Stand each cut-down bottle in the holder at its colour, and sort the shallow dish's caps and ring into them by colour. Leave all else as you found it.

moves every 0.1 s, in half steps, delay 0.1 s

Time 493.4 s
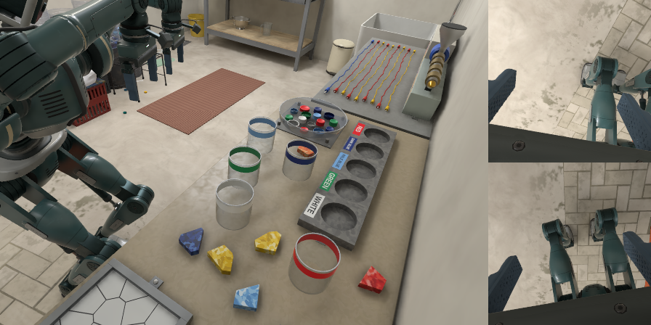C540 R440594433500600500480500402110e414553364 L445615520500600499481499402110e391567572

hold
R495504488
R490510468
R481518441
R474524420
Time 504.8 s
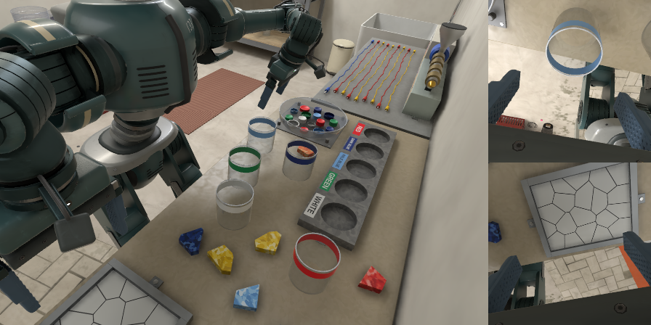C540 R454586300500600500446500416110e384557297 L526608444475595517446500416102e543563510

L490594501
L487586508
L483578510
L485566510
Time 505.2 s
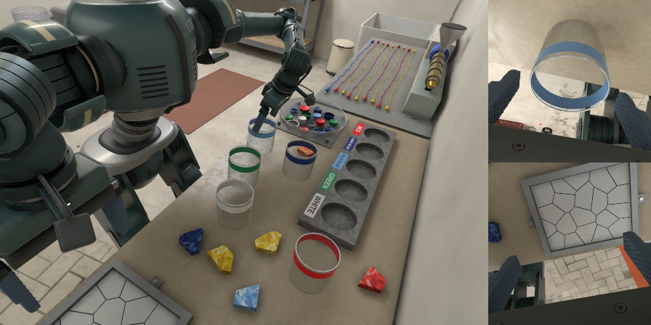C540 R454586300500600500446500416110e384557297 L523628445475595517445500416102e541568511

L489550509
L492526505
hold
L500500500
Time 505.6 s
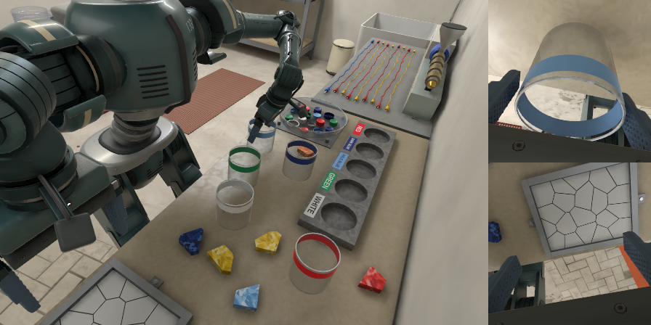C540 R454586300500600500446500416110e384557297 L521634447475595516445500416102e540570512

L500500500500500500481
L500500500
hold
hold
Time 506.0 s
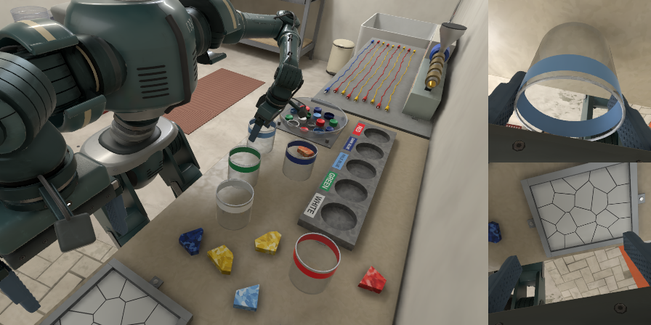C540 R454586300500600500446500416110e384557297 L521634447475595516445500416087e540570512

L500496500
L500478500
L500462500
L500472500
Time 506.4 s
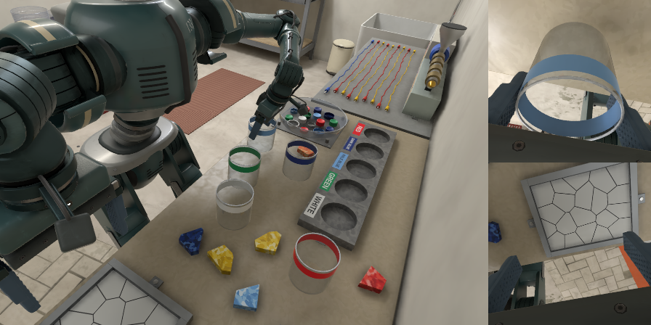C540 R454586300500600500446500416110e384557297 L521630447475595516445500416085e540568513

hold
hold
hold
L500476500
L500450500
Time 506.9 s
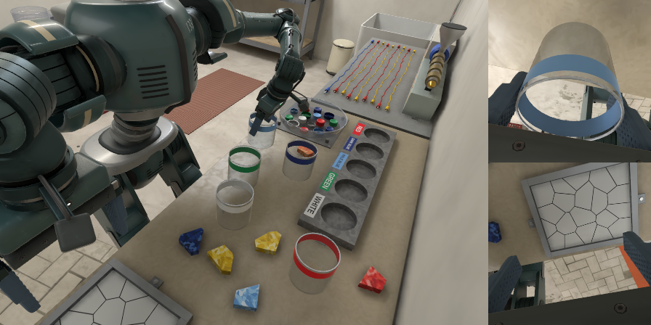C540 R454586300500600500446500416110e384557297 L521628447475595517445500416085e540568513

L502422498
L508408497
L535416488e515476486
L564436477
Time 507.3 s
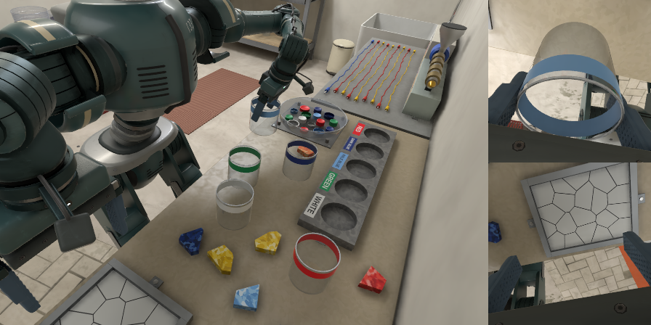C540 R454586300500600500446500416110e384557297 L523611446475596516445500416085e541563512

L585462466
L595484463
L600496463
L600500463e529498454
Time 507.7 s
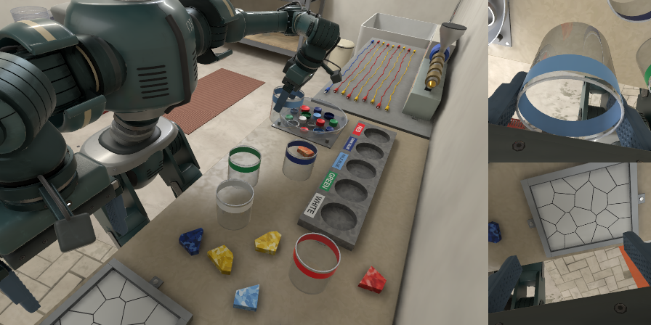C540 R454586300500600500446500416110e384557297 L542604439475595517446500416085e548563503

L600502463498500500500e527482455
L600502463e528474449
Re498500500 L600502463e526472443
L602502462e523474439
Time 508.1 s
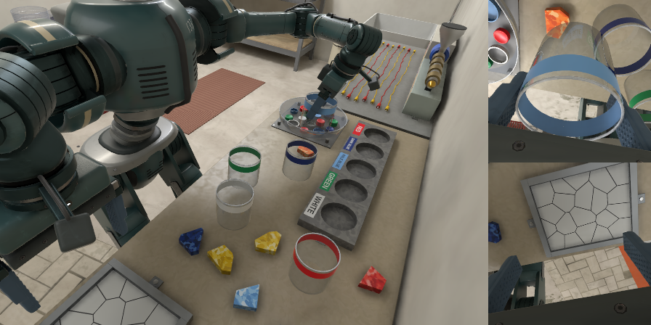C540 R454586300500600500446500416110e384557297 L564604431474595516446499416085e554559491

L602502462e523476431
L602504462e521480421
L597516463e517488418
L591532466
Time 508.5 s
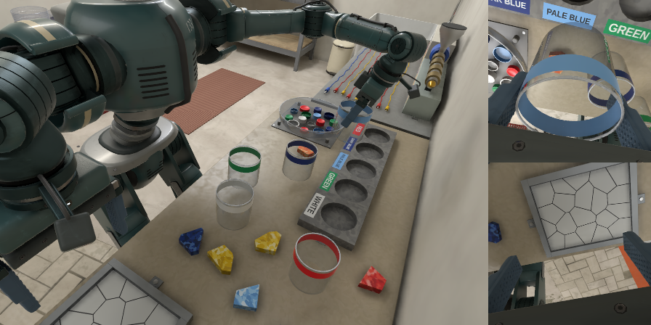C540 R454586300500600500446500416110e384557297 L585605423474595517446500416085e558554474

L564558477
L535580488
L518580496
L506562499
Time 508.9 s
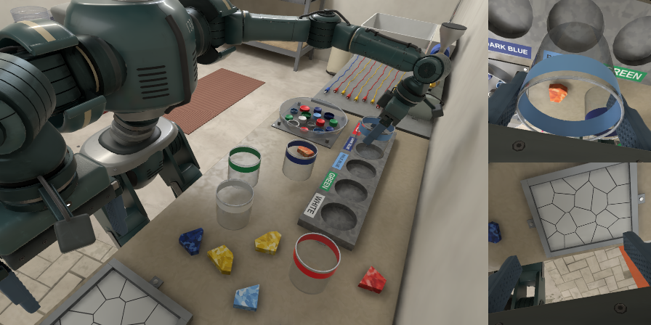C540 R454586300500600500446500416110e384557297 L597618418474595517445500416085e560561464

L502534500
L500512500
hold
hold
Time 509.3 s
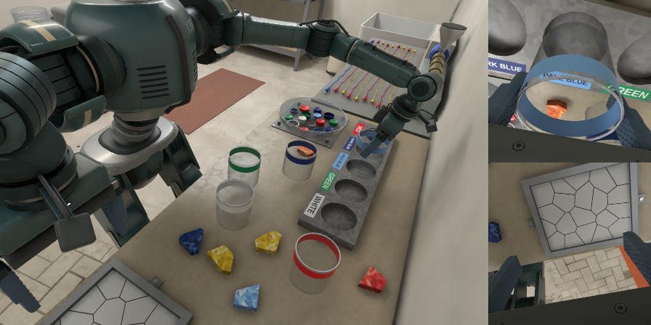C540 R454586300500600500446500416110e384557297 L597624418475595517445500416085e559563464

L500514500498500498500
L500530500
L500536502
L500534500
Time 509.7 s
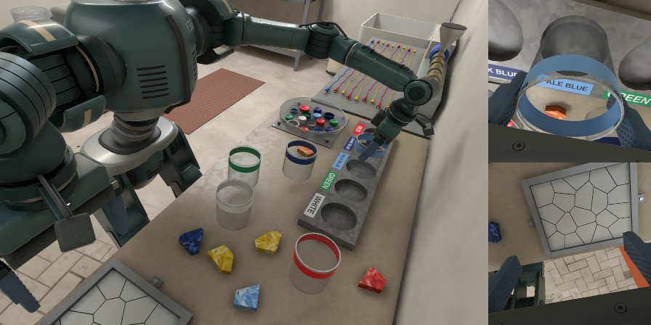C540 R454586300500600500446500416110e384557297 L597629418475596516445500416085e559565464

L500526500
L500518500
L500508500
hold
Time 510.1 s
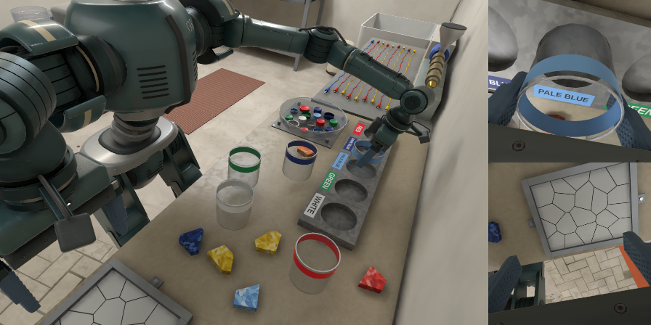C540 R454586300500600500446500416110e384557297 L597633418476596516445500416085e559567463

hold
L500500500500500500509
hold
hold
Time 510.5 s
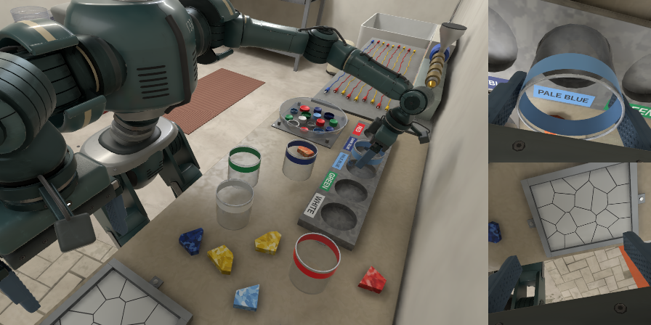C540 R454586300500600500446500416110e384557297 L597633418476596516445500416094e559567464

hold
L500488500
L500468500e504478500
L494444501
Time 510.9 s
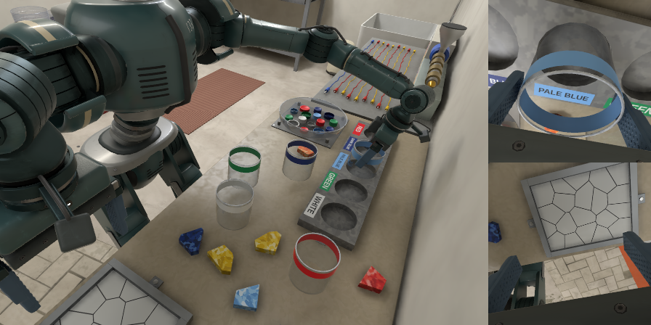C540 R454586300500600500446500416110e384557297 L597630418475596516445500416094e559565464

L486422500
L464424500500500498500
L434446499495500492500
L412476502493498489507
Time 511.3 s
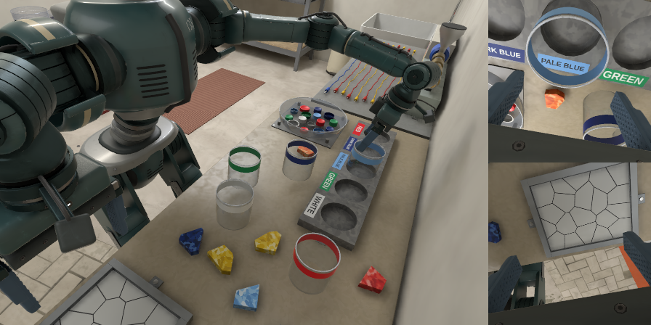C540 R454586300500600500446500416110e383556297 L589616418479597514445500416094e559559473

L403494501493498489500
Re500502500 L401506499493500489500e484496558
L401512497493500489500
L403512497490500487500
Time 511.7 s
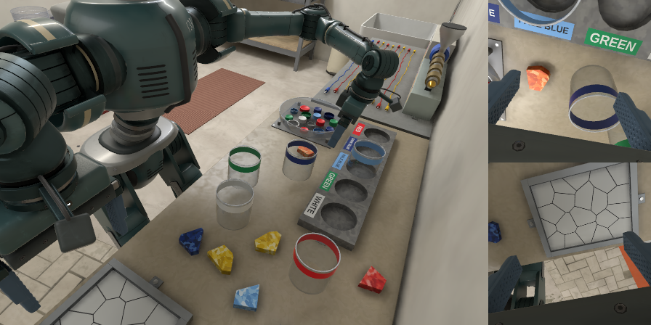C540 R454586300500600500446500416110e384557297 L568615418488599509446501416101e555558487

L403512497490500487500
L415512499491498489500
L436510499493500489500
L458506499493500491500
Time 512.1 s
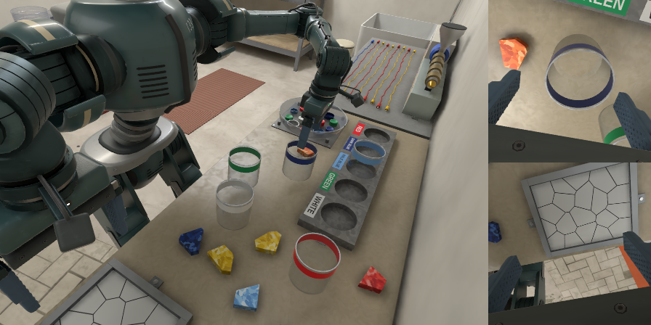C540 R454586300500600500446500416110e384557297 L550618418498600501446500416101e553559493

hold
hold
hold
hold
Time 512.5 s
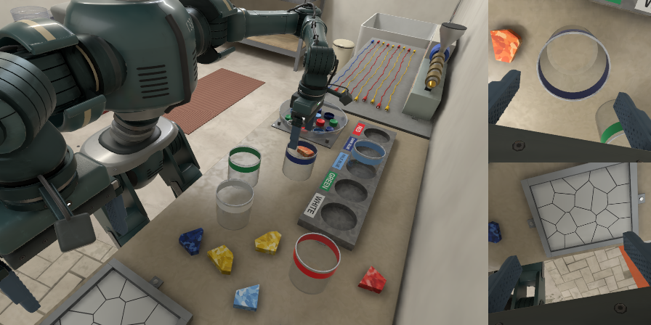C540 R454586300500600500446500416110e384557297 L548618418500600500446500416101e553560493

L507516493
L513534489
L511554489502500500500
L507566493e505520489
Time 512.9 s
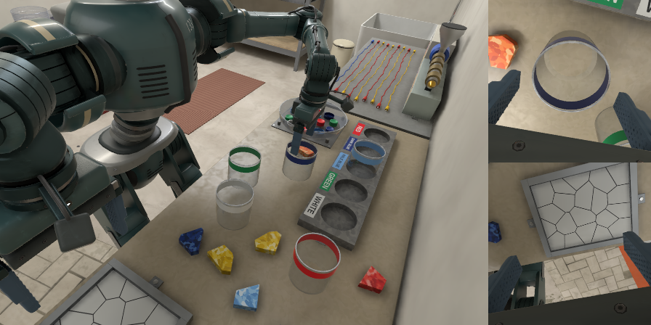C540 R454586300500600500446500416110e384557297 L549625416500600500446500416101e554562491

L504560498e503516490
L502546500
L500526500
hold
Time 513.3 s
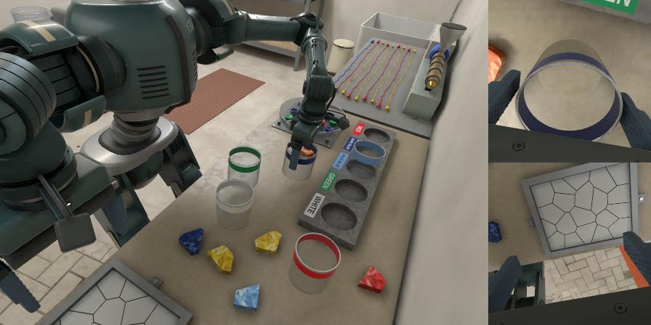C540 R454586300500600500446500416110e384557297 L550635415500600500446500416101e554565489

hold
L500498500500500500482
hold
hold
hold
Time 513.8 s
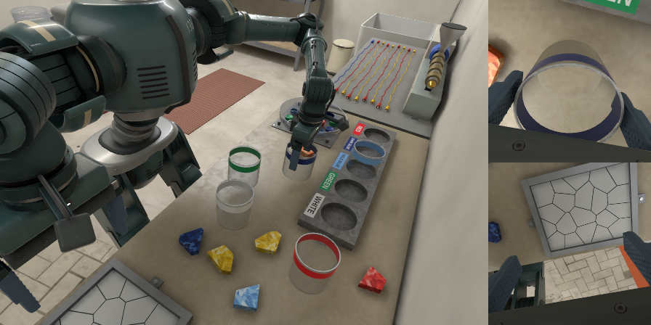C540 R454586300500600500446500416110e384557297 L550635415500600500446500416087e554565489

L500496500
L500480500
L500464500500500500497
L500472500
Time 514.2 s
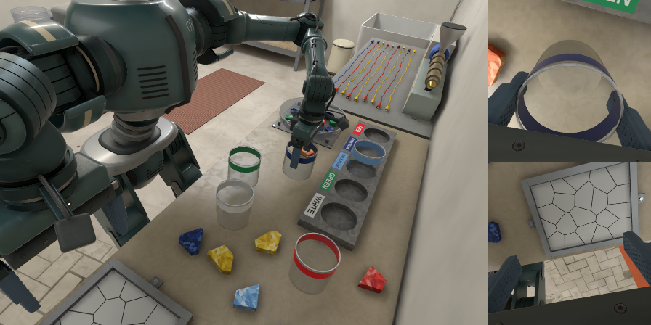C540 R454586300500600500446500416110e384557297 L550632415500600500446500416085e554564490

hold
L500498500
hold
hold
hold
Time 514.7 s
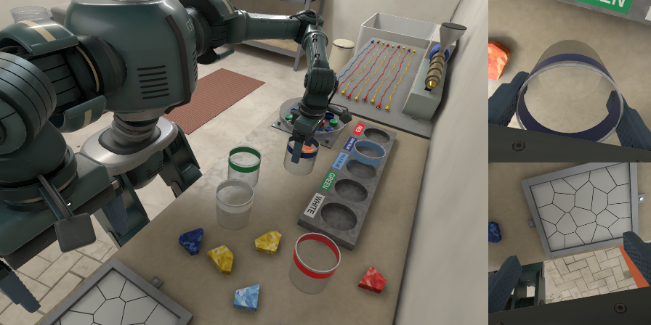C540 R454586300500600500446500416110e384557297 L550629415500600500446500416085e554563490

L500476500
L500448500
L500420500
L506406503
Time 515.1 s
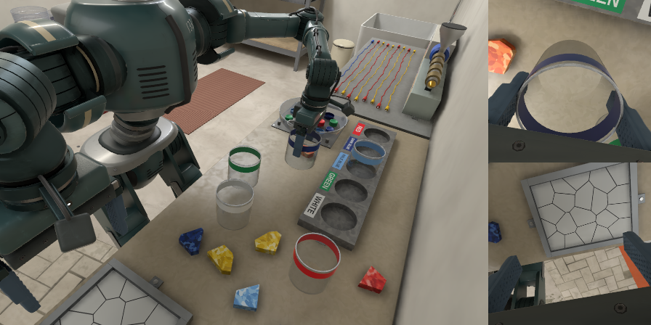C540 R454586300500600500446500416110e384557297 L550619415500600500446500416085e554560491

L532412515e492462519
L563434525
L584462533
L595484538498500500500
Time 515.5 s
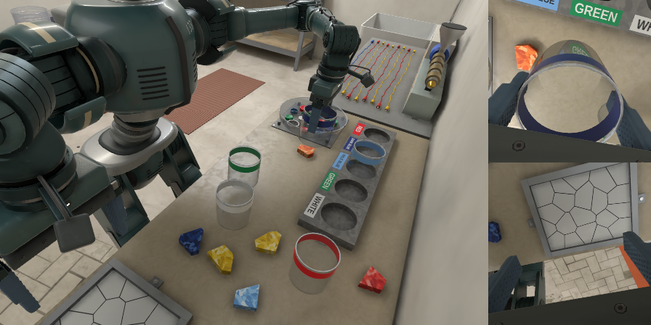C540 R454586300500600500446500416110e384557297 L562604420500600500446500416085e552555495

L601496541
L601500541
L601500539
L603500539
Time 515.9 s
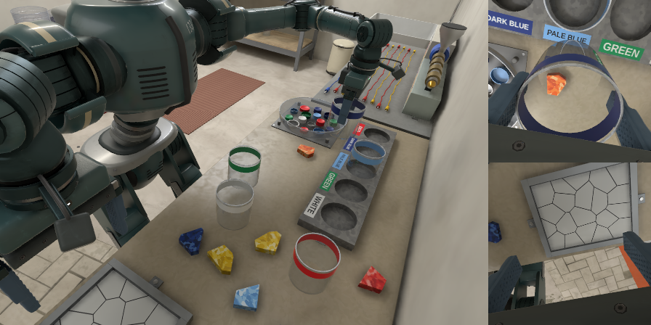C540 R454586300500600500446500416110e384557297 L584603429500600500446500416085e551556497

L601502539e508494483
L599506539e511496477
L597518536500500498500e513502470
L584538531e513510468
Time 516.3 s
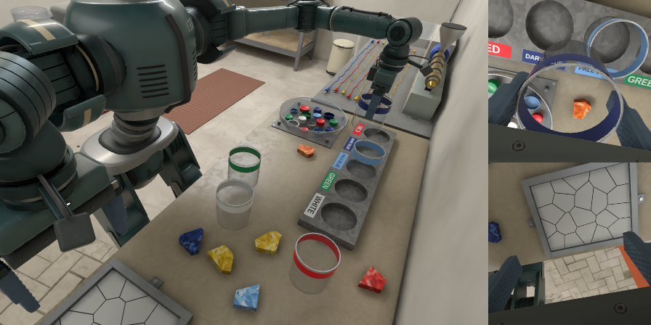C540 R454586300500600500446500416110e384557297 L606605438499600500446500416085e553555492

L559562522e509520477
L531580511e506524485
L512580503
L502562498
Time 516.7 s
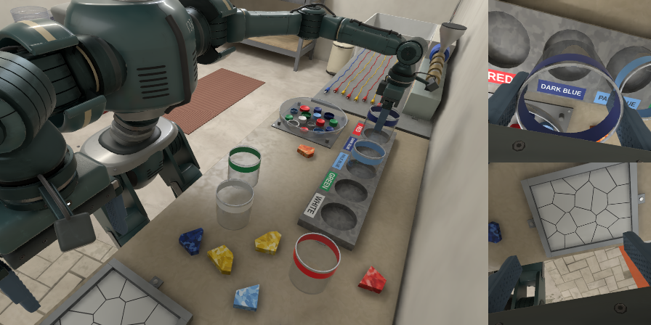C540 R454586300500600500446500416110e384557297 L614620441500600500446500416085e555560488

L500534498
hold
L500500500
hold
L500502500
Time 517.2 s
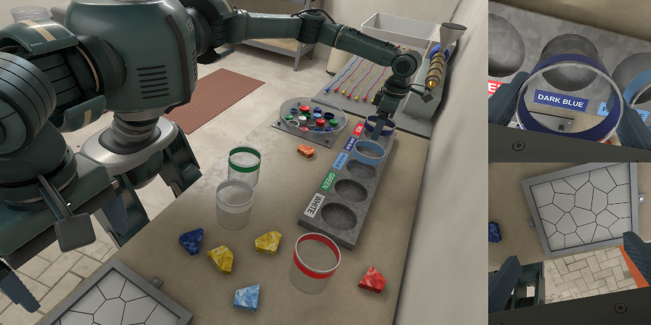C540 R454586300500600500446500416110e384557297 L614625441500600500446500416085e555562488

L502512498
L502524498
L502532498
L500532500
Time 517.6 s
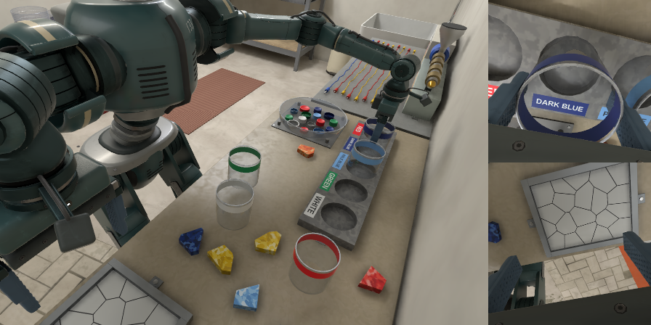C540 R454586300500600500446500416110e384557297 L614629440500600500446500416085e555564487

L500526500
L500518500
L500510500
hold
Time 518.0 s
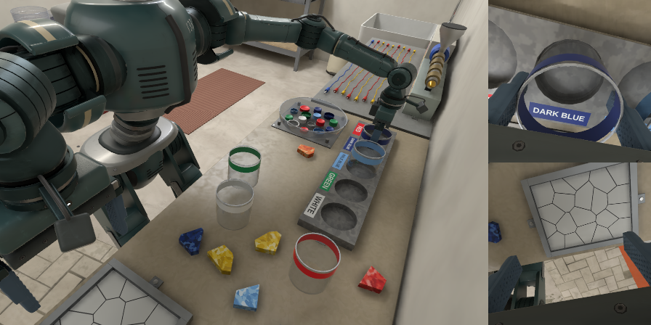C540 R454586300500600500446500416110e384557297 L614633440500600500446500416085e555565486

hold
L500500500500500500509
hold
hold
hold
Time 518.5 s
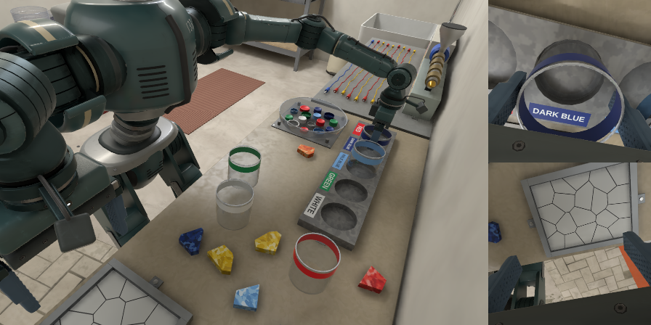C540 R454586300500600500446500416110e384557297 L614634440500600500446500416094e555565486

L500488500
L500466500
L494440499
L481418496
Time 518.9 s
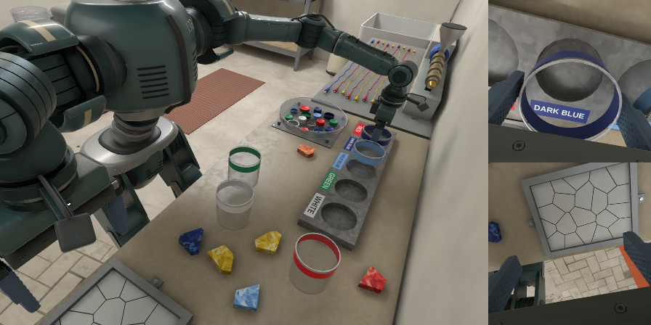C540 R454586300500600500446500416110e384557297 L614628440500600500446500416094e555563488

L458422489
Re498500500 L429446478e486476536
L408474470500500502508e482482538
L400492469e484492534
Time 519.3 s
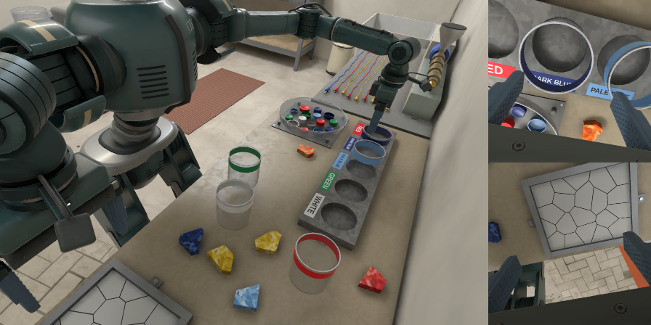C540 R454586300500600500446500416110e384557297 L603614437501600500446500416094e552558495

L398502467e485502530
L398506467
L398506467
L400508467
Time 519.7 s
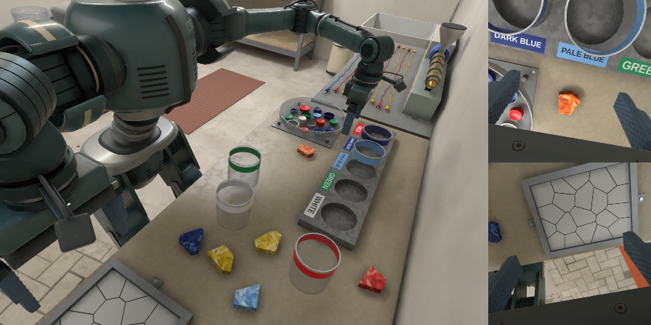C540 R454586300500600500446500416110e384557297 L581614430501600500446500416102e550558500

L398508467
L398506467500500500500
L398506467
L400506467e515498472
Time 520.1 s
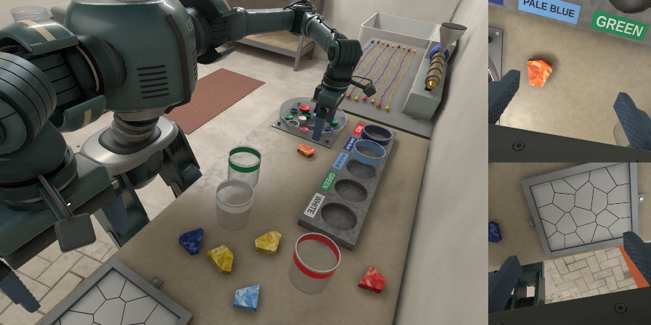C540 R454586300500600500446500416110e384557297 L558615423501600500446500416102e551559498

L400506467e520498462
L400506467e521500451
L402506469e524502441
L402506469e524502429
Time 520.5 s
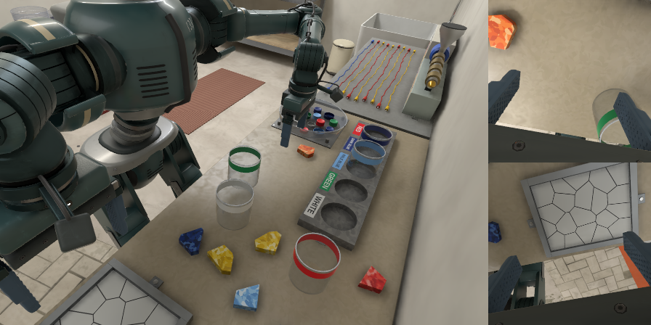C540 R454586300500600500446500416110e384556297 L536616416501600499446500416102e555559488

L400506467502500500500e526502413
L400506467e521504397
L410504472e516502406
L431504477
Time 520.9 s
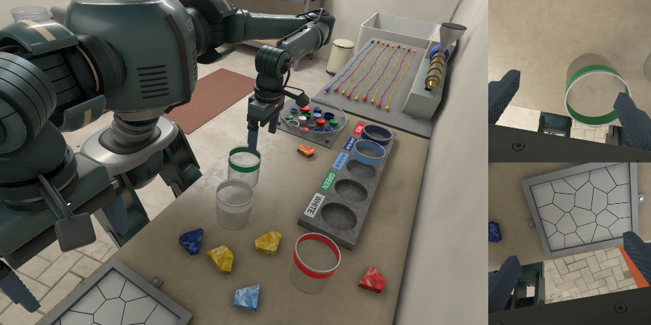C540 R454586300500600500446500416110e384557297 L514618409501600500446501416102e559559467

L458502485
L481500494
hold
hold
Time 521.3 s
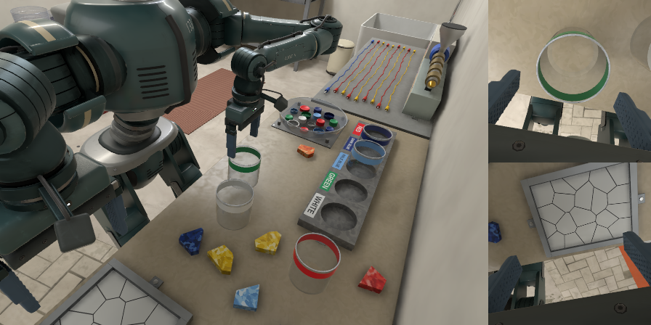C540 R454586300500600500446500416110e384557297 L506618407500600500446500416102e560560460

hold
L507516493
L513534489
L511554491
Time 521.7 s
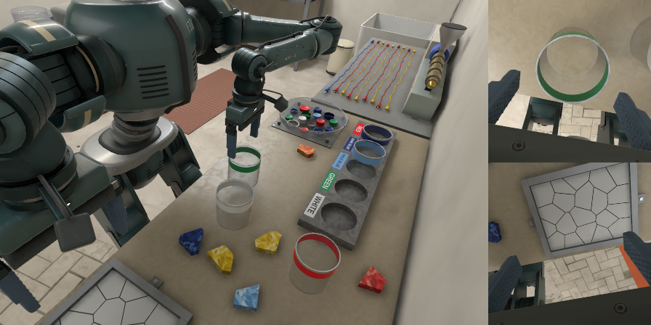C540 R454586300500600500446500416110e384557297 L507620406500600500446500416102e559562460

L506566495
L502560500
L500544500
L500524500
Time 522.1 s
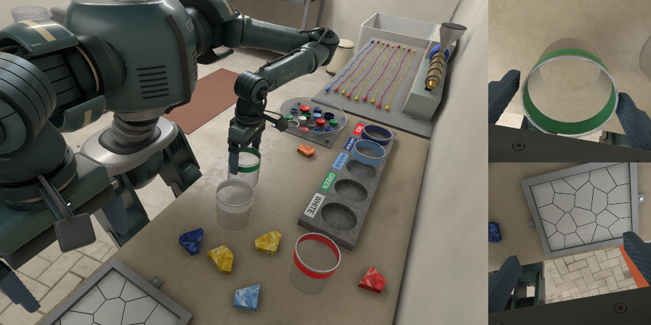C540 R454586300500600500446500416110e384557297 L509633405500600500446500416102e559570461

hold
hold
L500500500500500500481
hold
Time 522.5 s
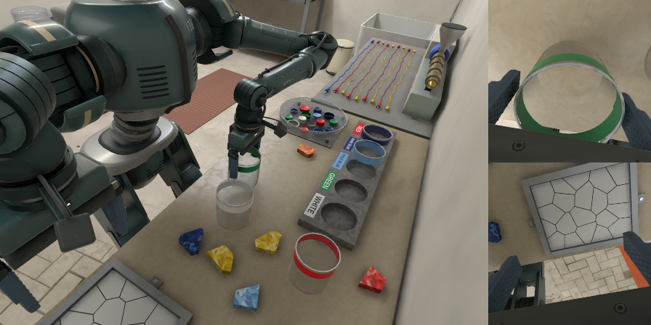C540 R454586300500600500446500416110e384557297 L508635405500600500446500416100e559570461

hold
hold
hold
hold
L500496500
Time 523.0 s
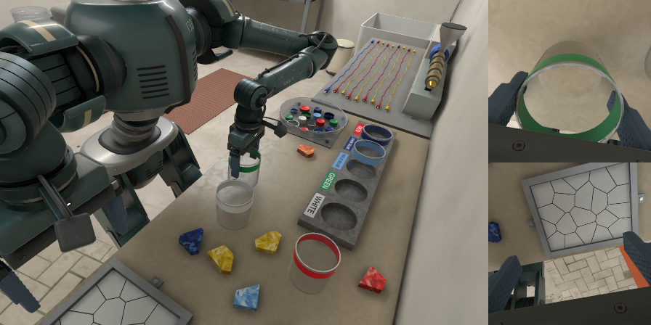C540 R454586300500600500446500416110e384557297 L508635405500600500446500416086e559570461

L500478500
L500462500
L500472500
hold
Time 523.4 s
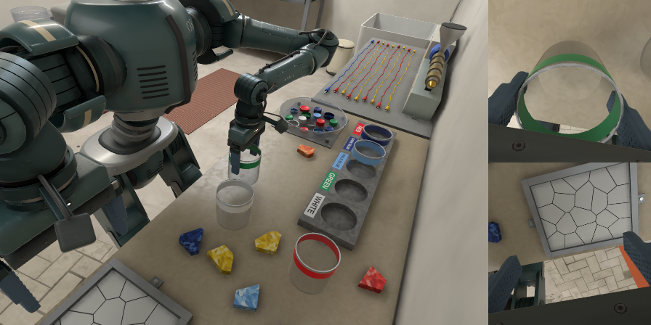C540 R454586300500600500446500416110e384557297 L509629405500600500446500416086e559567461

hold
L500500500
L500496500
L500476500
L500452500
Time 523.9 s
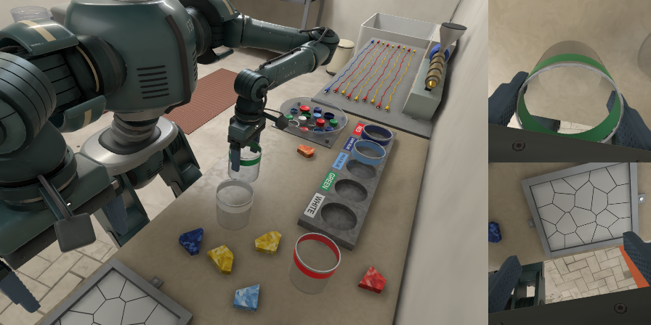C540 R454586300500600500446500416110e384557297 L508628405500600500446500416086e559566461

Re498500500 L500426500e502450502
L506410499
L530412495
L559428491500500502500
